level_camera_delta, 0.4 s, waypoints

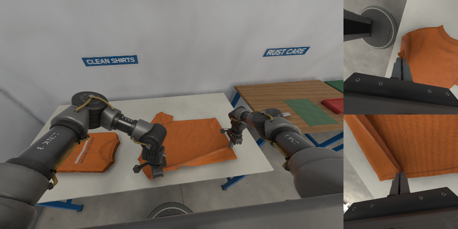R 423 795 412, 2 97 -24, -7 24 97, 2. L -70 658 204, 0 100 0, -22 0 98, 3. Base. Head -6 48. Camera 828, 0 74 67, 100 0 0

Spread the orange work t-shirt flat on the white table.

R500500500500500500498 L498481531500508500499 B500500500 E500500
